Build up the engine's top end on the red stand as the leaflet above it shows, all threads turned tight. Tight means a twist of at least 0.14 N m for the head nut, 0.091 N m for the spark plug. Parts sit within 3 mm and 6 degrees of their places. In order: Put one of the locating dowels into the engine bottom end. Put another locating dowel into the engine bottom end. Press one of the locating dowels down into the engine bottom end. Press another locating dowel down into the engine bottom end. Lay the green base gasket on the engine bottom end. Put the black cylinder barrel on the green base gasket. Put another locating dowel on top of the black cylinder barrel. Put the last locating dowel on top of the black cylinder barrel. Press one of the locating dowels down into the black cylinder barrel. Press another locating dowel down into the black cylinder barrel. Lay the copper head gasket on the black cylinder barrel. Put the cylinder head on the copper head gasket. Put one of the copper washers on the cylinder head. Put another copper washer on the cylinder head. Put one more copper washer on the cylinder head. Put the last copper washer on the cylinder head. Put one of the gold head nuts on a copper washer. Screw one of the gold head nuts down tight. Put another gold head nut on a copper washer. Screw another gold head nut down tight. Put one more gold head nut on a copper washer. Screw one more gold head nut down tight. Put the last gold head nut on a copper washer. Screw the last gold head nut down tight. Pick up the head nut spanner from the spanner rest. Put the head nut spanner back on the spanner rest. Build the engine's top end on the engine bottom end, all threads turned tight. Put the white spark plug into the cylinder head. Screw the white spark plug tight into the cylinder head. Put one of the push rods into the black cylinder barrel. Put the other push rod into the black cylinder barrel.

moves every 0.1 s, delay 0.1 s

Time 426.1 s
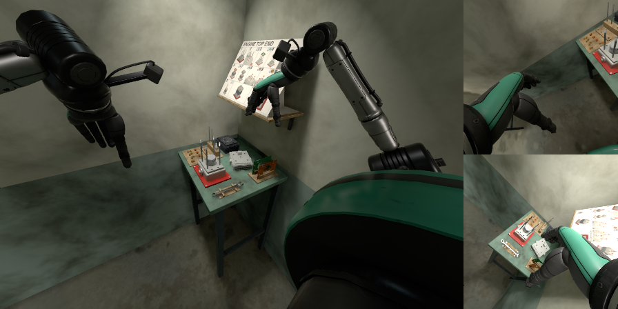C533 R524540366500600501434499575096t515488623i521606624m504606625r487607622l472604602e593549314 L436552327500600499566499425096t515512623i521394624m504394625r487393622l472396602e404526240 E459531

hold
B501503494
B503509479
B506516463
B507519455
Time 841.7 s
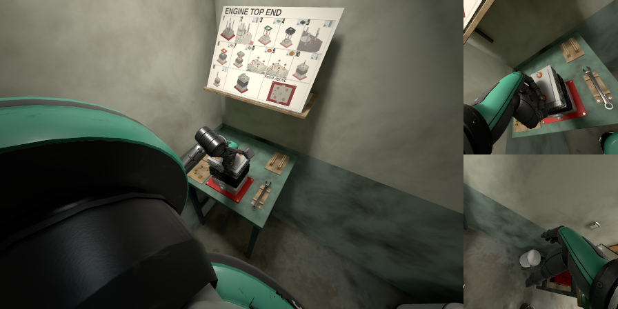C545 R644537223501600500568499573096t515488623i521606624m504606625r487607622l472604602e601550154 L497615348498600499455498411001t518466605i518442608m507456566r490460558l479460553e428599278 E543545

L501500500500554499500
L501500499500554499500m500499498r499499499l500499498
L501501499500554499500
L501500499500554499500e498480539
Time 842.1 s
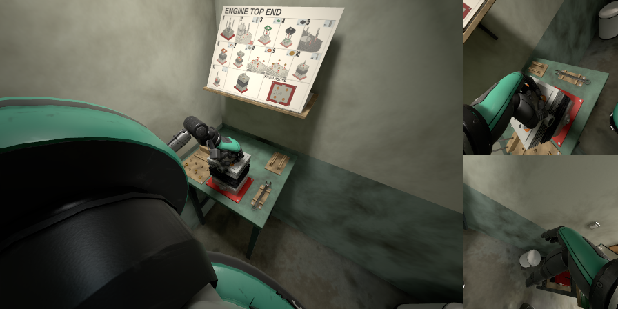C545 R644537223501600500568499573096t515488623i521606624m504606625r487607622l472604602e601550153 L498615348499600499406499467002t517465605i518442608m507455563r490458557l478459551e415589288 E543545

L501500499500555500500r500499499
L501500498500555500500
L500501498500554500500e520484542
L500500498499554500500
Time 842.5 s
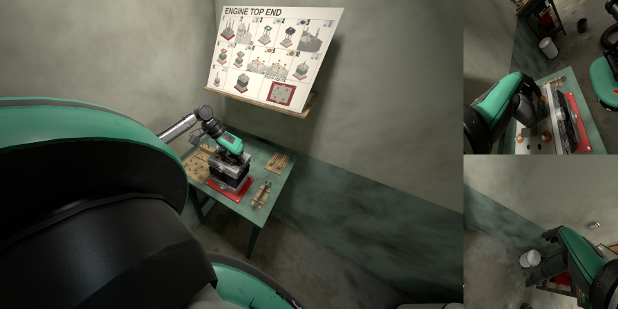C545 R644537223501600500568499573096t515488623i521606624m504606625r487607622l472604602e601550154 L498615348499600500409499542002t517466606i518442608m507455563r490457556l478458551e416580305 E543545

L500500498499553500500
L500500498500544500500e523487529
L499500499500532499500e514485522
L498500499500517500500
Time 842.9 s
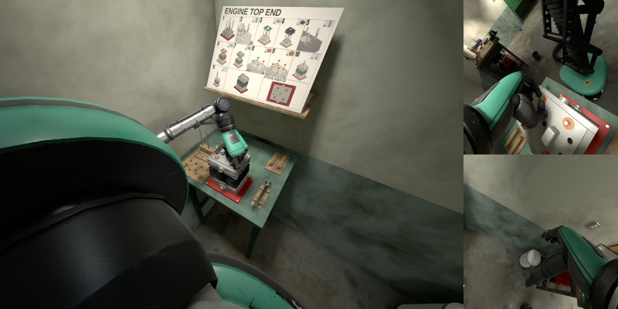C545 R644537223501600500568499573096t515488623i521606624m504606625r487607622l472604602e601550154 L498615348499600500455500589002t517466606i518442608m507455563r490457556l478458551e427575320 E543545

L498500500500506500500
hold
hold
L499500500
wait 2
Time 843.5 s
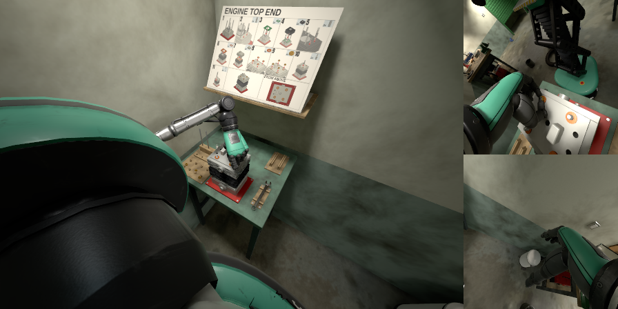C545 R644537223501600500568499573096t515488623i521606624m504606625r487607622l472604602e601550154 L498615348499600499465500594002t517466606i518442608m507455563r490457556l478458551e429573323 E543545

Lt501498499i501504498
Lt500501500i500501500
Li500499500
Lt500502500i500498500
Lt500503500i500498499
Lt500503500i500497499
Lt500503500i499495499m500501504r500500503l500501503
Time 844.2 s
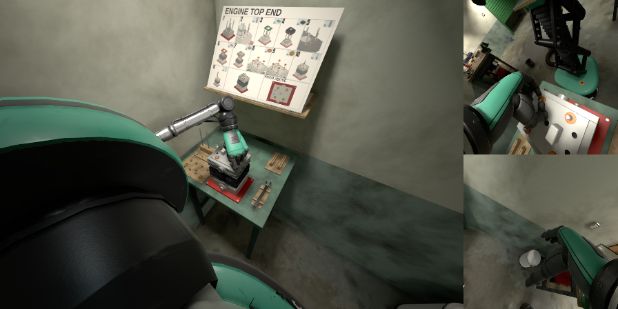C545 R644537223501600500568499573096t515488623i521606624m504606625r487607622l472604602e601550154 L498615348499600499464500593006t517468606i518440608m507455563r490457556l478458551e429573323 E543545

Li499496500m500501506r500501504
Lm500500506r500503504l501502506
Lt501500501m499500506r500502505l500501504
L500500500500494500500m499500505r500501505l500500503
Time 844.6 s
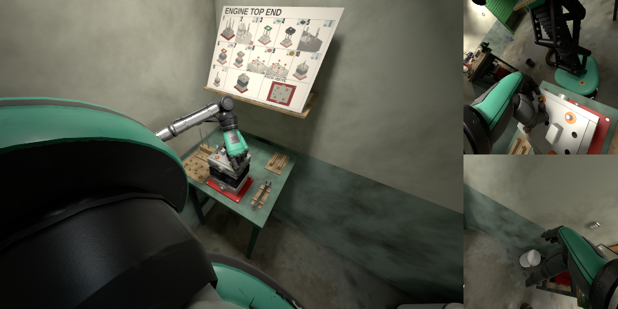C545 R644537223501600500568499573096t515488623i521606624m504606625r487607622l472604602e601550154 L498615348499600500464500593010t517471606i517435608m507456568r490459560l478460554e429573323 E543545

L500500500500484500500m500501504r500499503l500500502
L499500501500471500500m500500502r500500502
L498500501500458500500r500500502
L498500501500449500500m500500501l501500501
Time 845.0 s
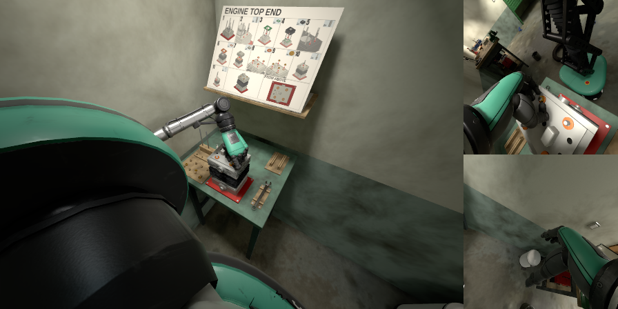C545 R644537223501600500568499573096t515488623i521606624m504606625r487607622l472604602e601550154 L498615348499600500445500584010t518471607i517435608m506457573r490460565l478460558e424572320 E543545

L498500501500446500500
L499499500500446500500
L499499500501446500500e479514458
L499500500501446500500l500501501
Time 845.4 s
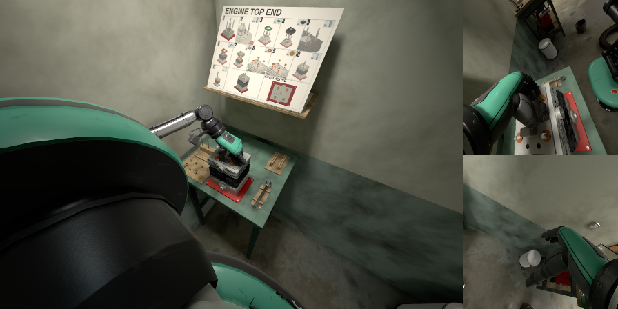C545 R644536223501600500568499573096t515488623i521606624m504606625r487607622l472604602e601550154 L498615348499600499403499525010t518471607i517435608m506457574r490460566l479460559e410571308 E543545

L498500500500446500500
L498500499500446500500e502523466
L499500499501446500500
L500500499501446500500
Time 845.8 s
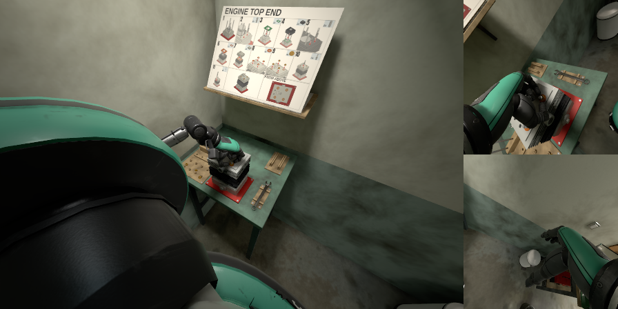C545 R644537223501600500568499573096t515488623i521606624m504606625r487607622l472604602e601550154 L497615348499600499413498451010t518471607i517435608m506457574r490460566l479461560e407579292 E543545

L500500499500446500500
L500500499500446501500
L500500499500446501500
L501499498500451501500
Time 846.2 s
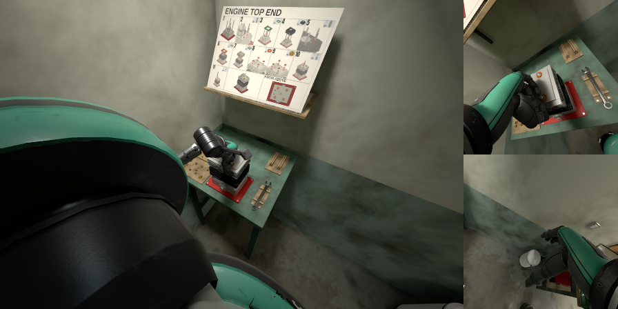C545 R644537223501600500568499573096t515488623i521606624m504606625r487607622l472604602e601550154 L496615348500600499471499404010t518471607i517435608m506457574r490460566l479461560e417591286 E543545

L502500498500461501500
L502500498499475501500t500495500i501505500
L501500499499489501500
Li501505500
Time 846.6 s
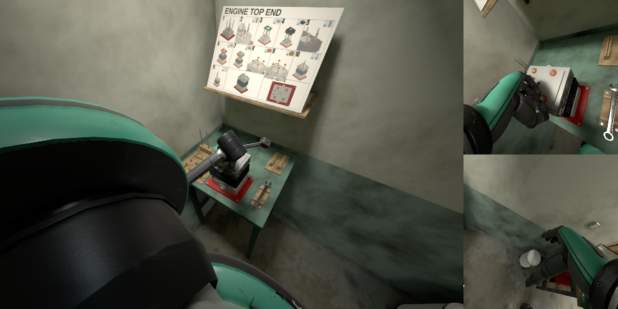C545 R644537223501600500568499573096t515488623i521606624m504606625r487607622l472604602e601550154 L496615348500600500526500404008t518470607i518436608m506457574r490460566l479461560e433600288 E543545

Li501505500
Lt500504500i500505500
Lt500502499i500501499
Lt500499499i500502498m500500499r500500499l500499499
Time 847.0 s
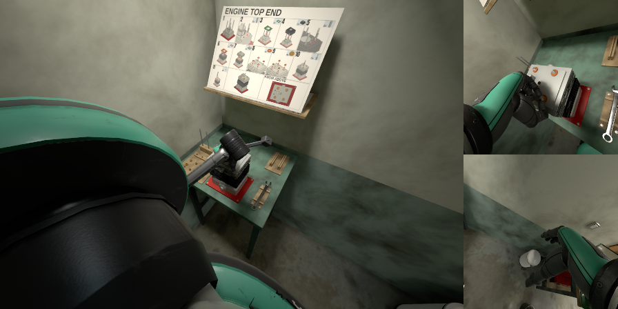C545 R644537223501600500568499573096t515488623i521606624m504606625r487607622l472604602e601550154 L497615348500600499529500404004t518468607i518442609m506457574r490460566l479461560e434600288 E543545

Lt500495498i501504497m500500497r500500497l501500497
Lt501495498i501505497l501500497
Lm500500497r500500497l501500497
L500500500500506500500t500495498i501507497m500500497r500500497l501500497
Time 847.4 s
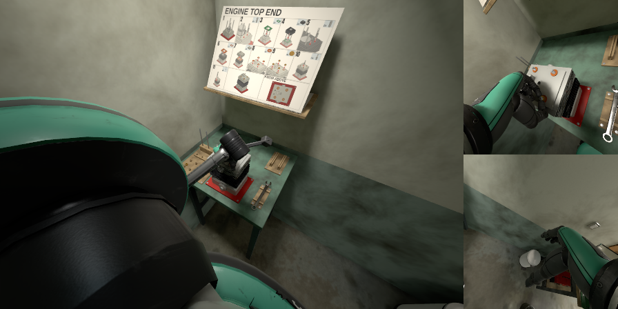C545 R644537223501600500568499573096t515488623i521606624m504606625r487607622l472604602e601550154 L497615348500600499528499404002t518466606i519442607m506457571r490460564l479461557e434600288 E543545

L500500500500516500500m500500497r500500497
L500500501500529500500m500500497r500500497l500500498
L500501501500542500500m500500497r500500497l500500498
L500501501500550500500m500500497l500499498
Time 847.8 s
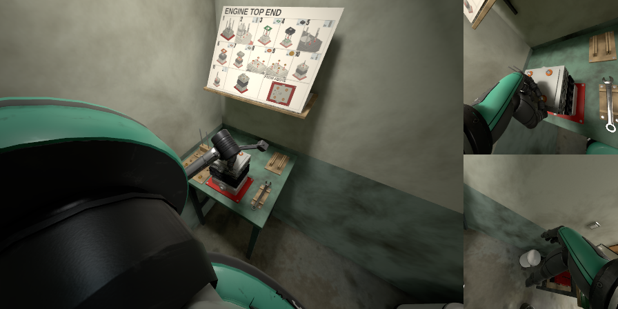C545 R644537223501600500568499573096t515488623i521606624m504606625r487607622l472604602e601550154 L497615348499600499500499400001t517466606i518442608m506457568r490460560l479461554e428598287 E543545

L500501500500553500500
L500501500500553500500m500499497r500499498l500499499
L501501500500554499500
L501501499500554499500
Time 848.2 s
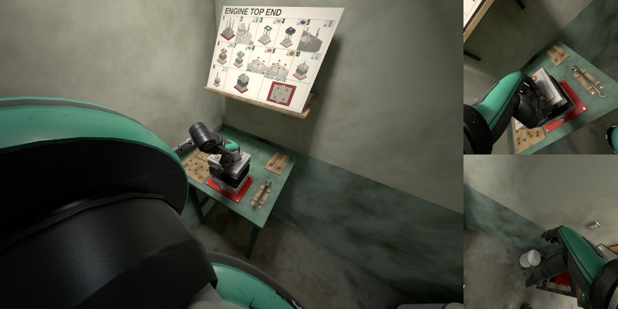C545 R644537223501600500568499573096t515488623i521606624m504606625r487607622l472604602e601550154 L497615348498600499432498426001t517465605i518442608m506456564r491460558l479460552e412586288 E543545

L501501499500554499500m500499499r499499499l500499499
L501501499500553500500
L501500499500553499500e507480536
L500500498499548499500r500498499l500499500
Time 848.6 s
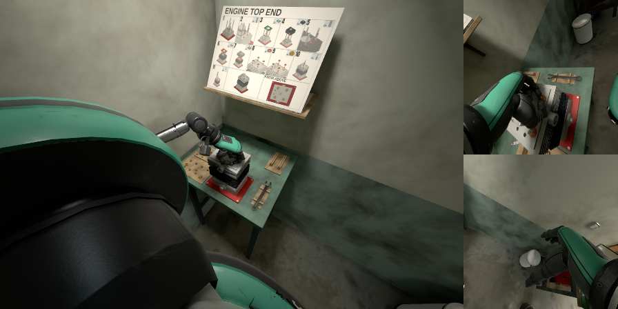C545 R644537223501600500568499573096t515488623i521606624m504606625r487607622l472604602e601550154 L498615348499600500400499493002t517466606i518442608m506455563r490459556l478459551e406573300 E543545

L500500498499539499500
L499500499500525500500
L498501499500512500500
L498501499
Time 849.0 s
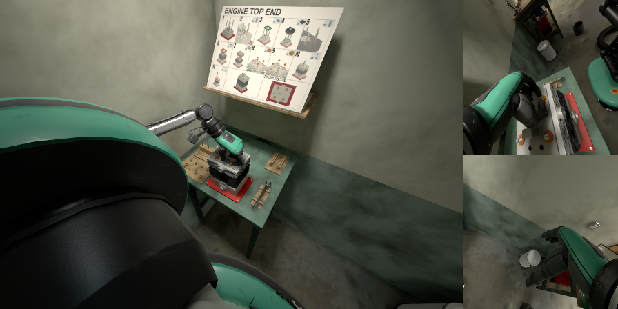C545 R644537223501600500568499573096t515488623i521606624m504606625r487607622l472604602e601550153 L498615348500600500408500539003t518466606i518441609m506455563r490457556l478458551e410568311 E543545

hold
L498501499
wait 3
Lt500498499i501504498
Lt501500500i500501500
Lt500501500i500499500
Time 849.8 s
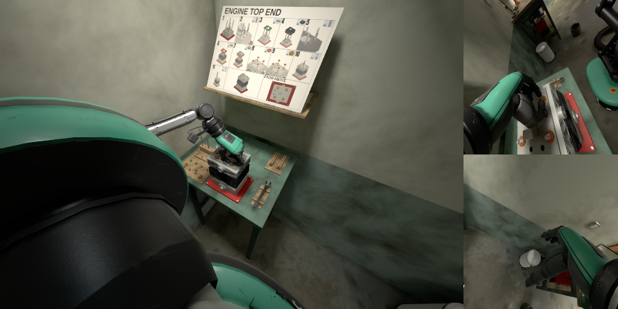C545 R644537223501600500568499573096t515488623i521606624m504606625r487607622l472604602e601550154 L498615348500600499409500540003t518466606i518441609m506455563r490457556l478458551e411567312 E543545

Lt500502500i500498500
Lt500503501i500498500
Lt500503500i500498500
Lt500503500i499496500
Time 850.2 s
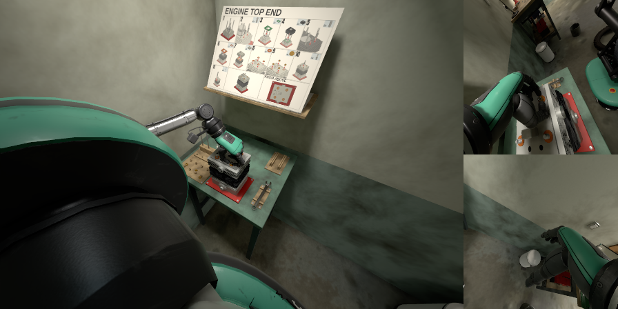C545 R644537223501600500568499573096t515488623i521606624m504606625r487607622l472604602e601550154 L498615348500600499409500540007t518468606i518438609m506455563r490457556l478458551e411568312 E543545

hold
Li500497499m500501502r500501502l500501501
Li500499499m500501506r500502504l500502503
L500500500500494500500i500500499m500502507r500501503l501502506
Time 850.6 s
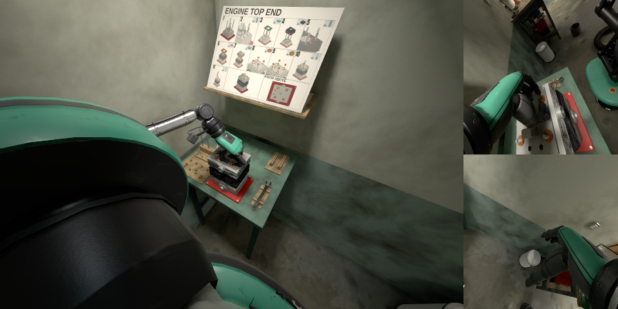C545 R644537223501600500568499573096t515488623i521606624m504606625r487607622l472604602e601550154 L498615348500600499408500540011t518471606i517435608m506455564r490458557l478459552e411568312 E543545

L500500501500484500500i500501500m500501507r500501506l500501504
L499500500500470501500m500500505l500500502
L499500500500456501500t499500500m500500504r500501504l500500502
L498500499501447500500r500500502e487516462
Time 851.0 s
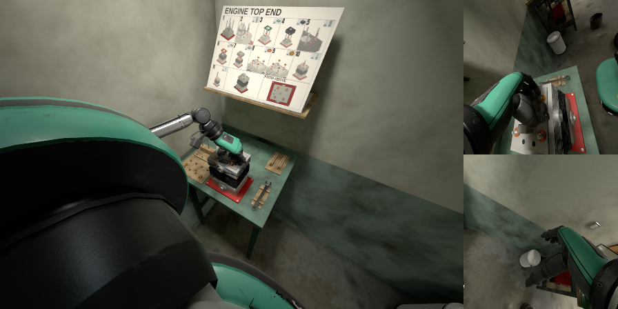C545 R644537223501600500568499573096t515488623i521606624m504606625r487607622l472604602e601550154 L498615348499600499401499512010t518471606i517435608m506457572r490460563l478460556e408569307 E543545

L498500499501444500500m500500501r500500502
L498500499501444500500l501500501e503526467
L499500499500444500500r500500501
L500499500501449500500
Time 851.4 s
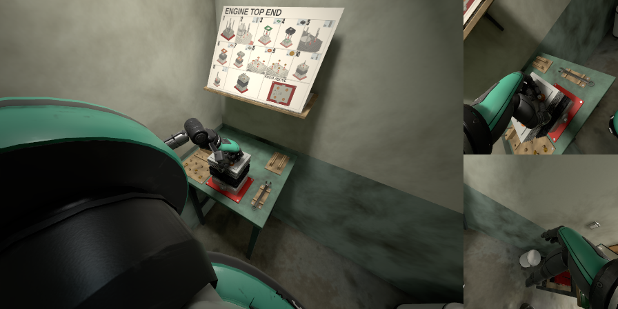C545 R644536223501600500568499573096t515488623i521606624m504606625r487607622l472604602e601550154 L497615348499600499421498438010t517471606i518435608m506457574r490460566l478460558e405576293 E543545

L501499500501460500500l500501501
L501499500501474500500t500495501i500505500
L500500500500488500500
Li501505500
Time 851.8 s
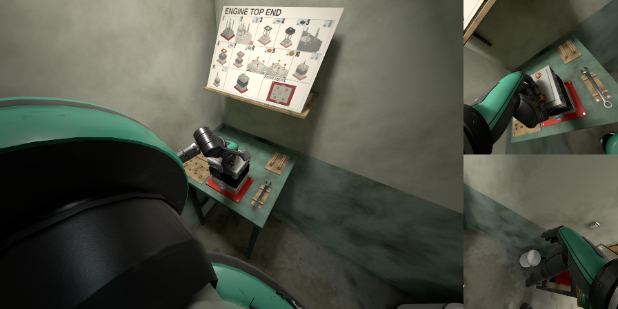C545 R644537223501600500568499573096t515488623i521606624m504606625r487607622l472604602e601550154 L497615348500600500461500408006t517468607i518438608m506457574r490460566l478461559e412587288 E543545

Lt500498500i501505500
Lt500503499i500501499
Lt501493495i502511494m500500499r500500499l501500499
Lt502482488i504519486m500500497r500500497l501500497
Lt504476485i506524481m500500497
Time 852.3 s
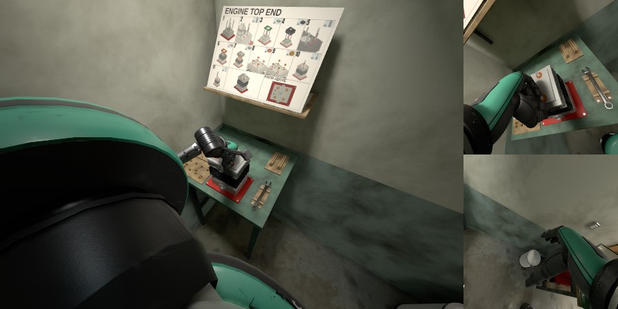C545 R644537223501600500568499573096t515488623i521606624m504606625r487607622l472604602e601550154 L497615348500600500462500408003t517466606i518440608m506457574r490460566l479461559e413587288 E543545

Lm500500497r500500497l501500497
Lt504476484i506525481m500500497r500500497
L500500499500504500500m500500497r500500497l501499498
L501500499500510500500i506526480m500500497r500500497l500500498
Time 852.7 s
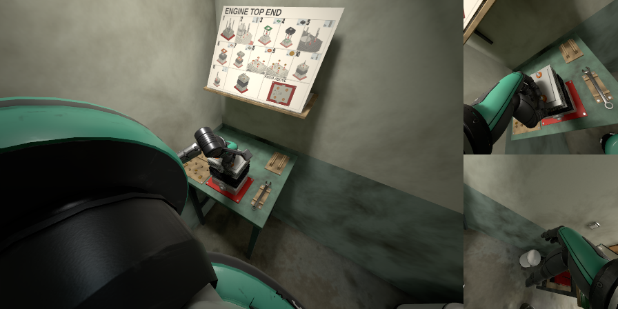C545 R644537223501600500568499573096t515488623i521606624m504606625r487607622l472604602e601550154 L497615348500600500462500408001t517465605i518441608m507457569r490460562l479461555e413587289 E543545

L501500500500518501500m500500497r500500497l500500498
L501500500500524501500
L501501499500530500500m500500497r500499498l500499498
L502501499499534500500
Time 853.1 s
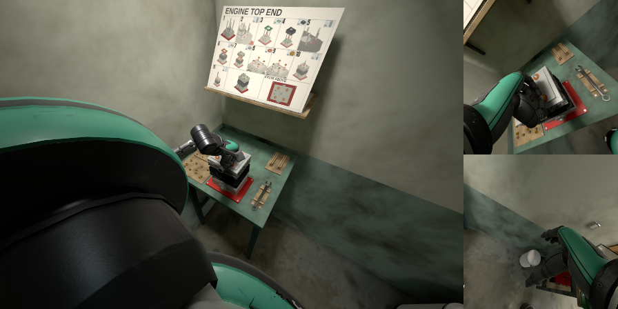C545 R644536223501600500568499573096t515488623i521606624m504606625r487607622l472604602e601550154 L497615349499600500443499418000t518464606i518440609m507457566r491460559l479461553e410583290 E543545

L503501498499536500500
L503501497499535500500i507526479m500499499r499499499l500499499
L504501495500532500500
L505500494500530500500
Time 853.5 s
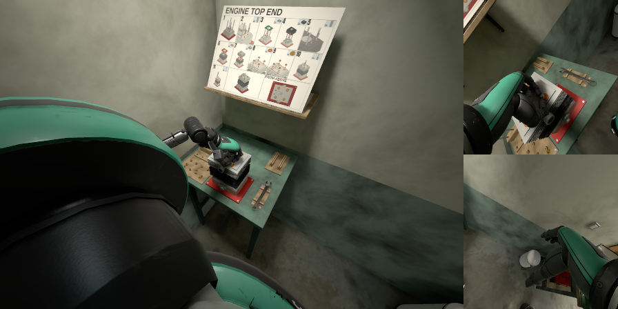C545 R644536223501600500568499573096t515488623i521606624m504606625r487607622l472604602e601550153 L497615349499600500412499453000t521464606i518441609m507456563r490459557l479460551e405574295 E543545

L505500493499527500500t500478484m500499499r500498499l500499500
L505500492499525500500
L506500489499523500500t504478484i505521484
L505500488500521500500
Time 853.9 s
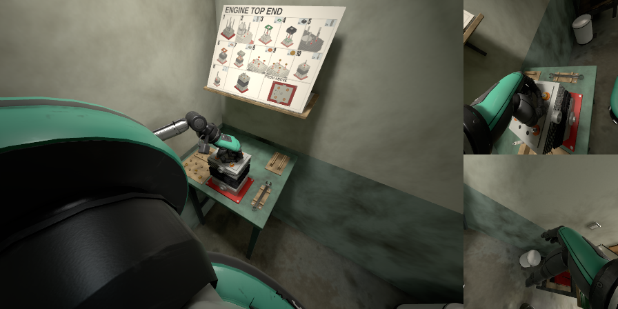C546 R644536223501600500568499573096t515488623i521606624m504606625r487607622l472604602e601550152 L498615350500600499401499489000t518459604i520449605m507455562r490457556l478458551e405569301 E543545

L503501488500520501500
L503502488500518501500t504477483i505522483
L503502488499517501500t504476482
L502502487499515500500i505522482
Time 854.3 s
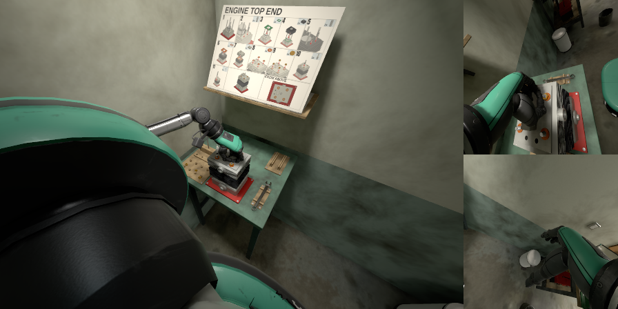C546 R644536223501600500568499573096t515488623i521606624m504606625r487607622l472604602e601550153 L499615350500600500401500516000t518459605i520450606m507455562r490457556l478458551e408566308 E543545

L501503487499513501500t505474480
L500503487500509501500t504475481
Lt504475482i505520483m500500501
Lt504476482
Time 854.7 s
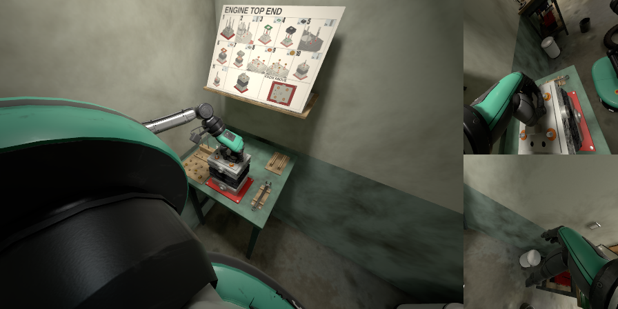C546 R644537223501600500568499573096t515488623i521606624m504606625r487607622l472604602e601550152 L499614350500600500405500532000t518460606i520451607m507455562r490457556l478458551e410564312 E543545

L500498497500500500500t504477483i505519484
Lt504478483i505518484m500500501r500500501
L500498496t504479484i505517485
L500499496501500500500t504479483i505517484l500500501
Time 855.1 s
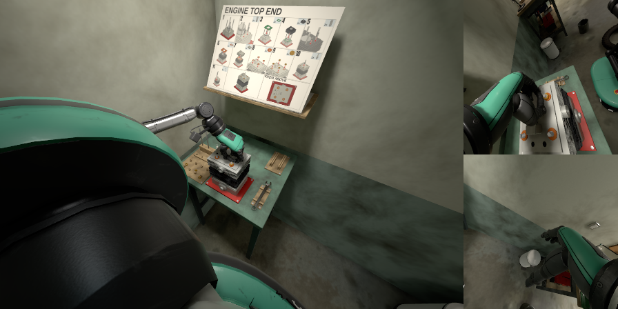C545 R644537223501600500568499573096t515488623i521606624m504606625r487607622l472604602e601550153 L499614351500600500405500532000t517459606i519450607m507455563r490457556l478458551e410564313 E543545

hold
Lt504480483r500500499l501500500
Lt504482485i505514486m500499497r500499498l500499498
Lt503486488i504511489
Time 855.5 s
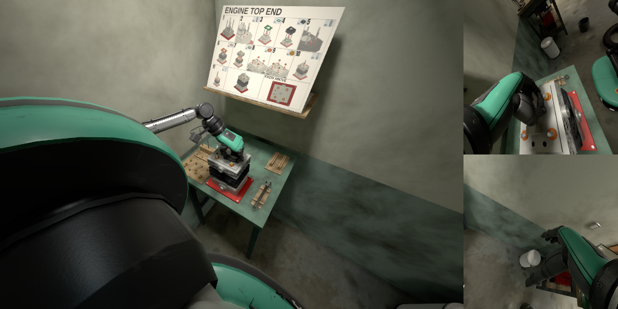C545 R644537223501600500568499573096t515488623i521606624m504606625r487607622l472604602e601550153 L499614351500600501405500532000t518459606i519450607m507455563r490457557l478458552e410564312 E543545

Lt502490491i503508492
L498498497t501494493i502504495m500501501r500501500l500501500
L496498498t500504500i500493500m500501504r500501502l501501503
L496498500t499514501i499484503m500502508r500503508l501503507
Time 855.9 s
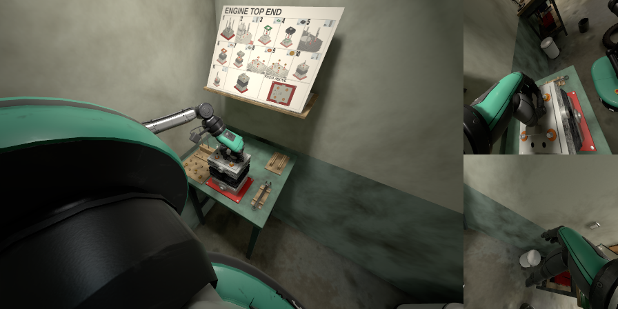C545 R644537223501600500568499573096t515488623i521606624m504606625r487607622l472604602e601550153 L499614350500600501405500532000t518459604i520449605m507454561r490456555l478457550e410564312 E543545

Lt499517503i497482504m500501511l501503509
Lt500511502i498487503
L500497500t500503501i498496501m499500505r500500502l501501502
L500495500t500499500i499501500r500500502l500500501
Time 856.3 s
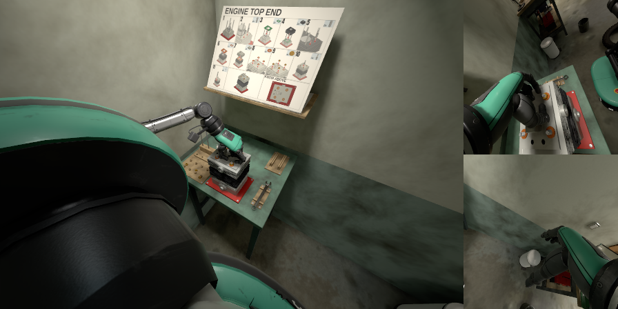C545 R644537223501600500568499573096t515488623i521606624m504606625r487607622l472604602e601550154 L498613351500600501405500532016t517475606i519431608m507456572r490459563l479461559e410564312 E543545

L500493500t500498500i499503500m500500501r500500502
L500494500i500503499r500500502
L500495500
L500497500t500499500
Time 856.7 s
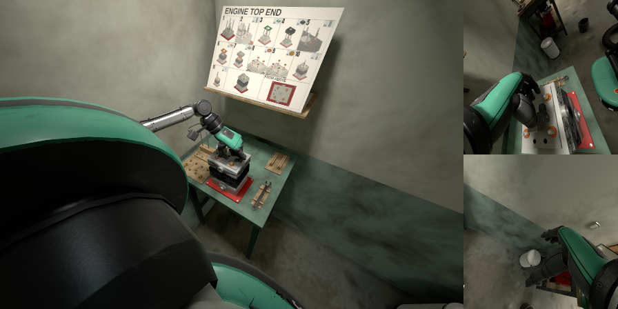C545 R644537223501600500568499573096t515488623i521606624m504606625r487607622l472604602e601550154 L498611351500600501405500533013t517473606i518433608m506456574r490460565l478461560e409564312 E543545

Li500501500
Lt500499500
hold
Lt500499500i500501500
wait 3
L500497500500498500500
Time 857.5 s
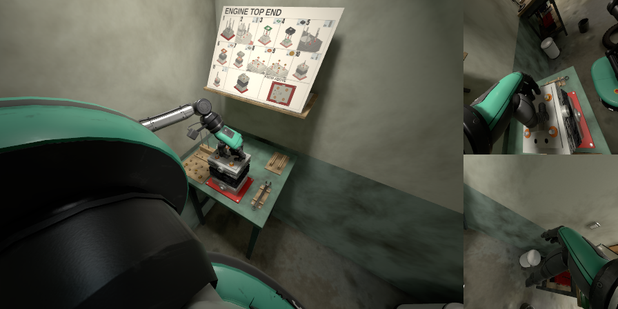C545 R644537223501600500568499573096t515488623i521606624m504606625r487607622l472604602e601550154 L498611351500600501405500532010t517471606i518435608m506456574r490460566l478461560e409564312 E543545

L500495499501494501500
L500494498502490501500
L500494497502487500500
L501495495502484499500
